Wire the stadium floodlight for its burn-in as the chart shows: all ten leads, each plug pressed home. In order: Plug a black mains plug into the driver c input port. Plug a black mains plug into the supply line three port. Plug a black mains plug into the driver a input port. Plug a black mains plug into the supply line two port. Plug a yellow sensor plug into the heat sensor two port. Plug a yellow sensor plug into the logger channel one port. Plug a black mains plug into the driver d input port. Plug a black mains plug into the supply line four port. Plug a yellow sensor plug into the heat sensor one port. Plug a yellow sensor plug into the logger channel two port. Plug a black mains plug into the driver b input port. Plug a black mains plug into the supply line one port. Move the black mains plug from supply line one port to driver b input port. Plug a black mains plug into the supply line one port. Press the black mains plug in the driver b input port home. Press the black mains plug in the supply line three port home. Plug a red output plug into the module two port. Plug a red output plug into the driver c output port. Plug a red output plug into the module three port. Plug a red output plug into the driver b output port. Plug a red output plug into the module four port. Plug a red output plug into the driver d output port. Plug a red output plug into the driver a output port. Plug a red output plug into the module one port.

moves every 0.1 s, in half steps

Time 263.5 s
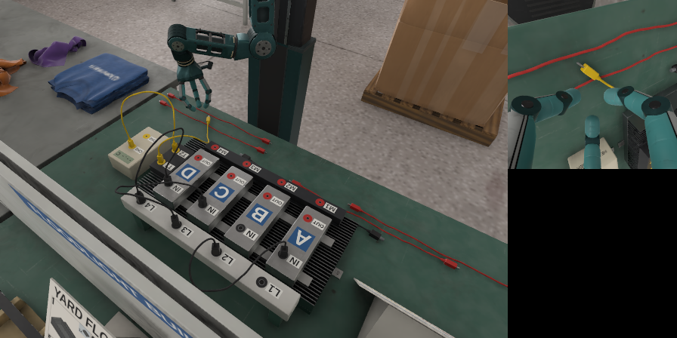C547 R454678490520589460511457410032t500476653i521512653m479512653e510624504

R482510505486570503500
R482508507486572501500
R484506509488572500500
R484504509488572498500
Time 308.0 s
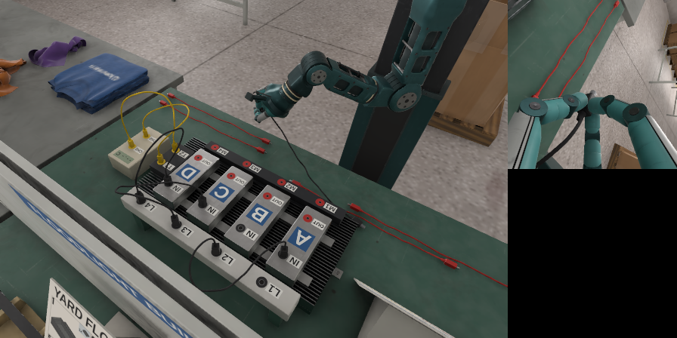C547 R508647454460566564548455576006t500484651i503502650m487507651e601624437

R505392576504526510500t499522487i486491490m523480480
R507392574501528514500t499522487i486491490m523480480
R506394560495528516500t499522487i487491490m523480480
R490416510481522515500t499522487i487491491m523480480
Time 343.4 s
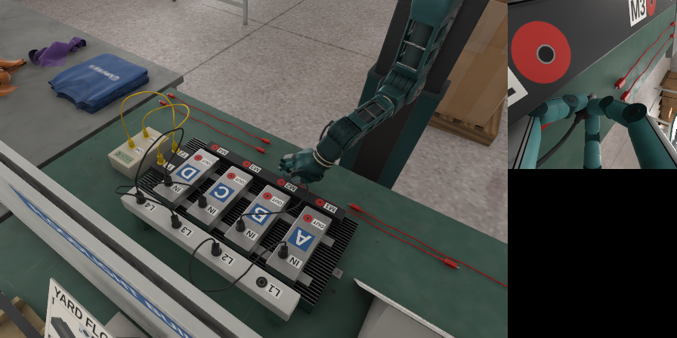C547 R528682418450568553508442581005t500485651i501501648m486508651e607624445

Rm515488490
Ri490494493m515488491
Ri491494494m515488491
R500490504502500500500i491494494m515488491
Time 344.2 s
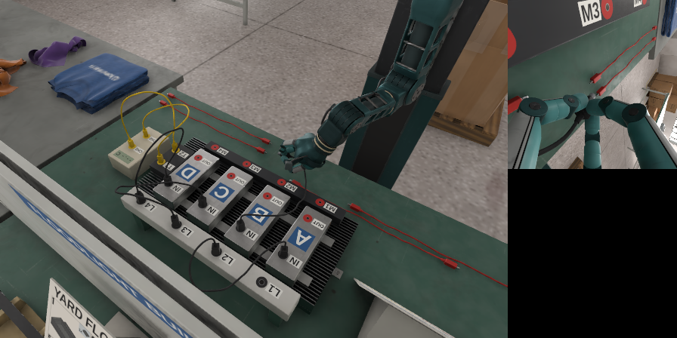C547 R526666421449564557502435576005t500485650i501500648m486508651e607624444

R451392482522476497500t500518490i486490488m520484485
R432402459524468499500t500519489i485489487m522483483
R418418441522462501500i485490487m522483483
R415430431522458503500t500515491i489492491m517485487
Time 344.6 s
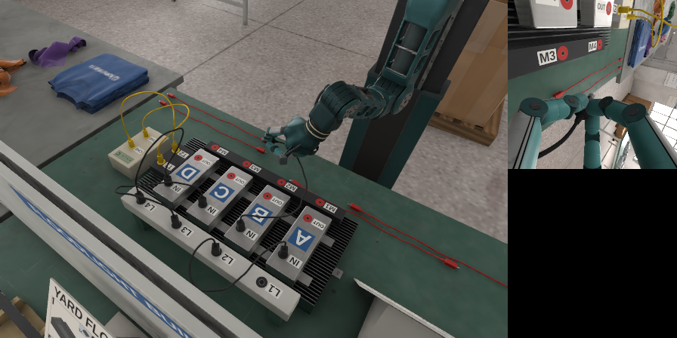C547 R512647412436556552485424563004t500486650i500500648m486508651e595624434

R417434423524458505500t500513493i492493494m515486490
R421434419524456507500i492493494m515486490
R425436415526452507500t500516491i490492491m517484487
R431436411530448507500t500518490i487490489m520483485
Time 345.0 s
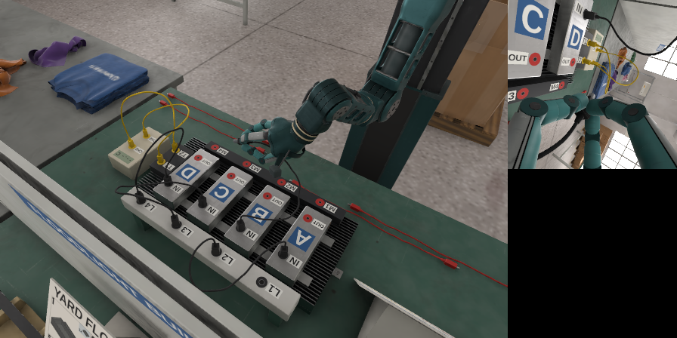C547 R495633394418544537472413541004t500486650i500500648m486508651e582621422

R442436408536446507500t500516491i490491491m517484487
R452438406540444508500t500518490i488490489m520482485
R466442407544442506500t500516491i490491492m517483487
R479448411548442506500i489491491m518483486
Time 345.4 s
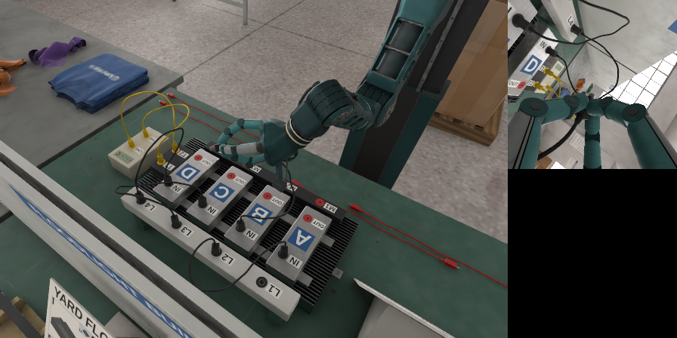C547 R486621376407533516467406507004t500486650i500500648m486508651e574617411

R493456420550442504500t500515492i492492493m515484488
R503466426550444502500t500513493i494493495m513485490
R513474430550446500500t500515492i492492493m515484488
R521482435552448498500t500514492i494493494m514485489
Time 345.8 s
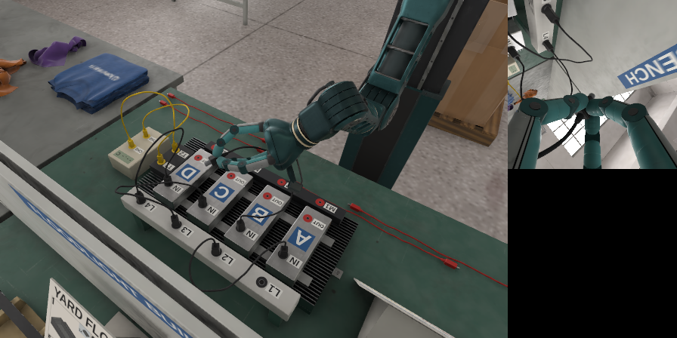C547 R487613358406531486478413456004t500485650i500500648m486508651e572613404

R526490439554448498500t500515492i493492494m515484489
R530496439554448496500i493492493m515484488
R534504443554450494500i494493495m514484489
R536508447554450494500t500517491i492491493m517483487
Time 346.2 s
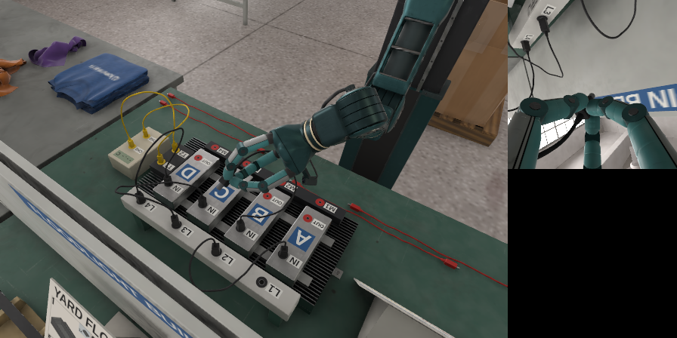C547 R494613345416543467499438422004t500485650i501500648m486508651e573611399

R536514447554450494500t500515492i494493495m514484489
R534518449554450492500t500514492i495493496m513485490
R532522449554450492500t500512494i488493491m518490489
R532528451554450492500m517490490
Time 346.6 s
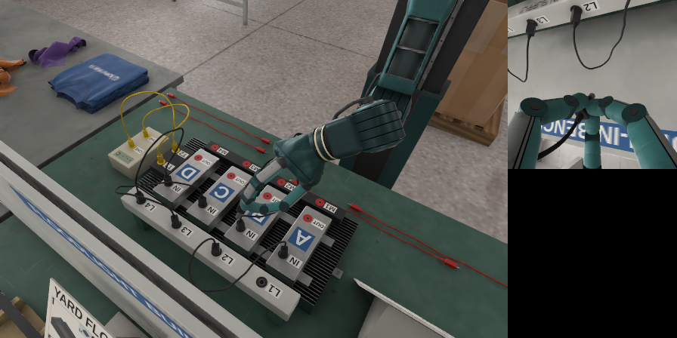C547 R501618334432562460528472408004t500485651i500500648m486508651e574608393

R528532451554450492500
R524538453554450492500
R518546455554450492500
R514558461554448492500t500513494m518489489
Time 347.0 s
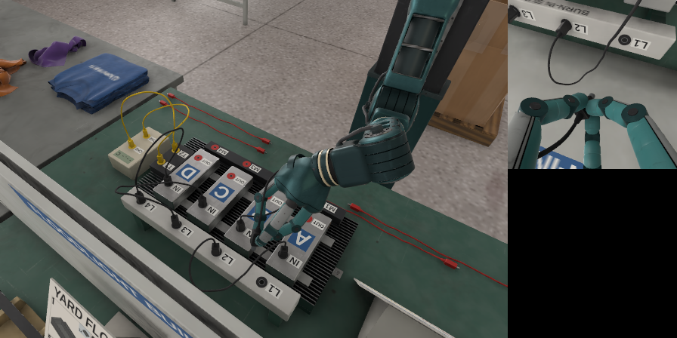C547 R507627325450580467559504420004t500485651i500500648m486508651e574604387

R511572468552448492500t500515492i486492488m521488487
R509584478548452492500t500518491i483490486m523487485
R508588490538460492500t500519489i482489484m525486483
R508584500528470491500
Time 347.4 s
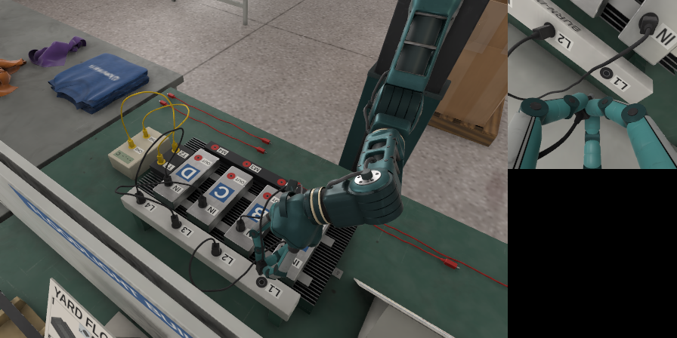C547 R509645321463591481582522447004t500485651i500500648m486508651e573600383

R504570504516482495500
R502550504508492498500
R502526502t500518490i483490486m524486484
R502506500500498500500t500513494i489494492m518490490
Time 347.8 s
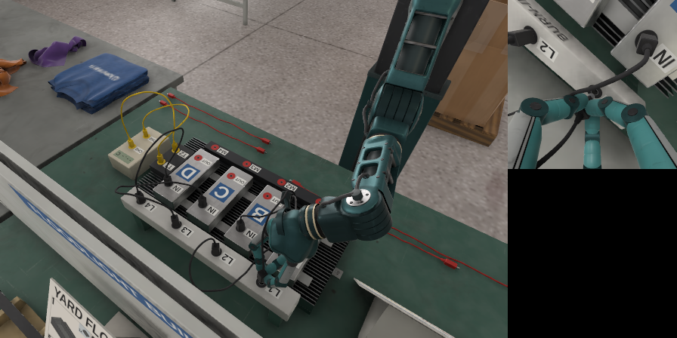C547 R509654322466593485585524454004t500485651i500500648m486508651e573600382

hold
hold
hold
R498504502500500494500
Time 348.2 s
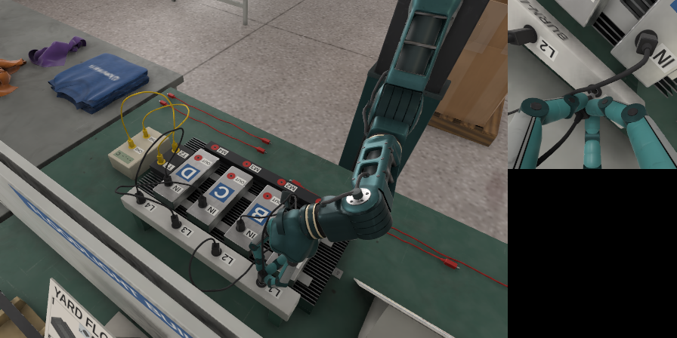C547 R510653322466593484586523454004t500485651i500500648m486508651e573600383

R496510504498500490500
R496510502
R498512502
R500512500
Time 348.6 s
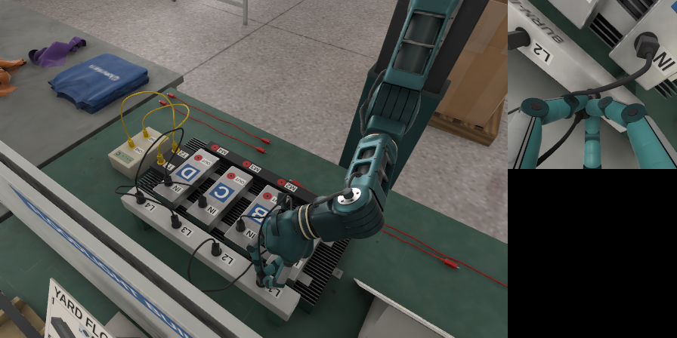C547 R509656323470594483587520454004t500485651i500500648m486508651e571599383

R502512500
R502510500t500515492i487493490m520489488
Rt500517491i485491488m522487486
Rt500519490i483490486m524486484
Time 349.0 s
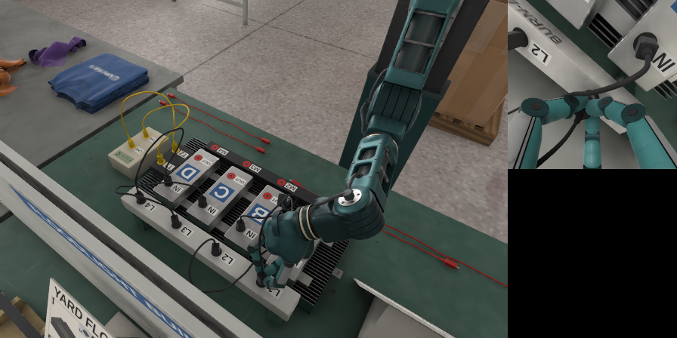C547 R509656323470594483586520454004t500485651i500500648m486508651e571599383

Rt500520489i482489484m526485482
hold
R500510500502500502500
R500512500502500504500
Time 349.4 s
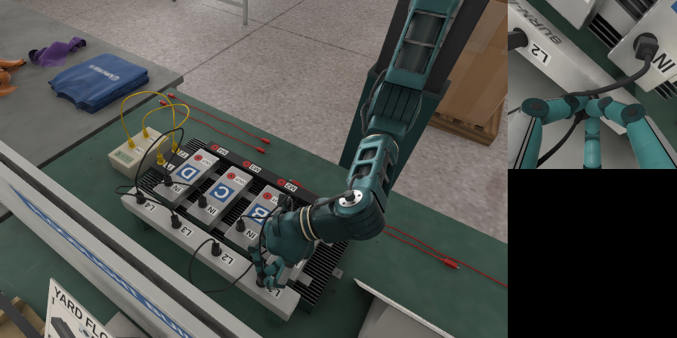C547 R509657323469594483586520454004t500486651i500500648m486508651e572599383

R500514500502500504500
R500514500
R498512500
hold
hold
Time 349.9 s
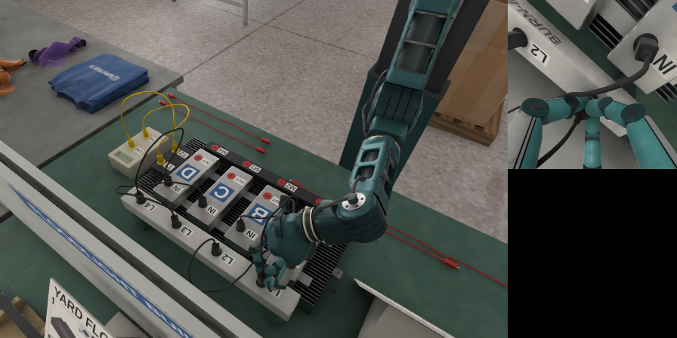C547 R510657323467593484586523454004t500486651i499500648m486508651e572599382

R500506500500500502500t500519489i482490485m525486483
R500502500500500504500t500513493i490494492m519489489
R500502500500500504500t500501498i507504501m505497497
R500500500t500493501i519511505m496503501
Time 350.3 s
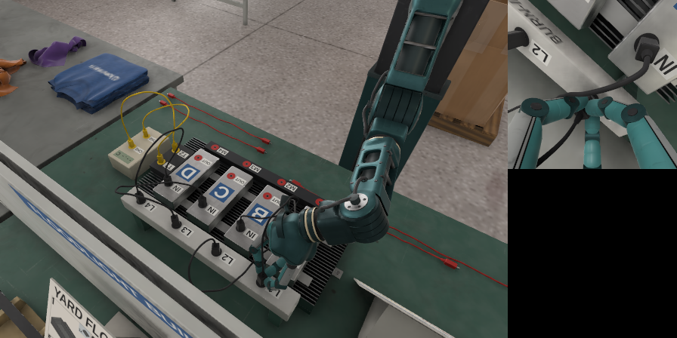C547 R509657322465592483585524454005t500485651i500500648m486508651e573601383

R500500502t500492501i521512505m494503501
Rt500492501m494504501
Rt500496501i507504501
R500498500t500500501m499501500
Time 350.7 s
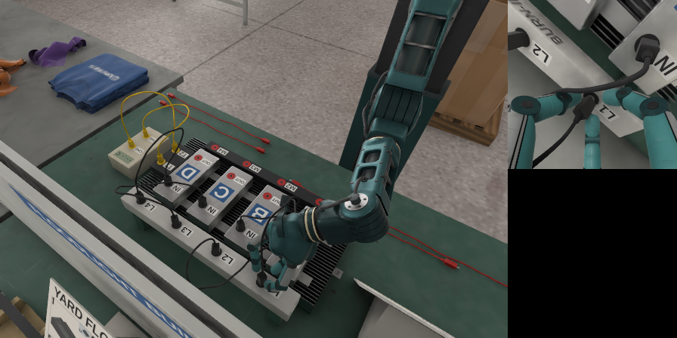C547 R509657323465592483585524454030t500476652i520512652m480512652e573601383

Rt500501500
hold
hold
R498494500504492494500
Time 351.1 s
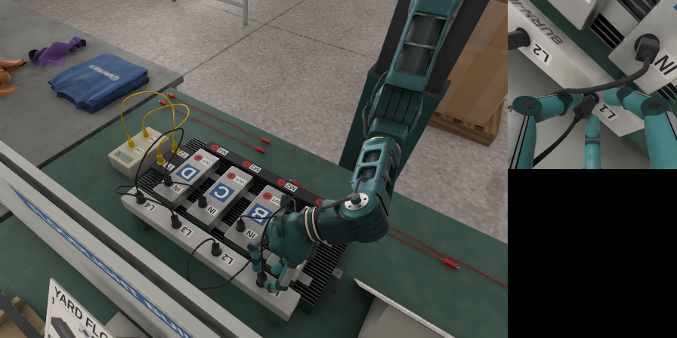C547 R509657323465592483585524454030t500477652i520512652m480512652e573601383

R498488500508482488500
R494484498513474484500
R494484498515468483500
R492484496517464481500
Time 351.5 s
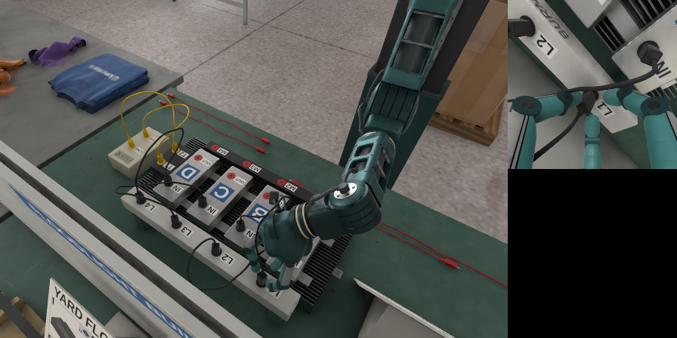C547 R509655322477596487594518471030t500477652i520512652m480512652e570599383

R490484496517464481500
R490488494517464481500
R488490494517466481500
R488494494515472483500
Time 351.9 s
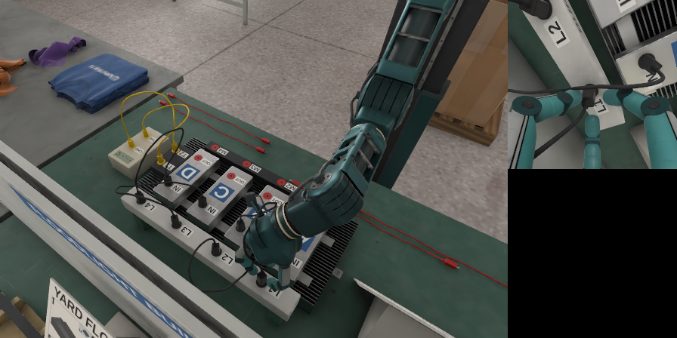C547 R508652322493600495600507498030t500477652i520512652m480512652e564593380

R488496494511478486500t500502500i498499500m502499500
R492500496504486492500t500504500i496498500m504498500
Rt500504500
Rt500504500i496498500m504498500
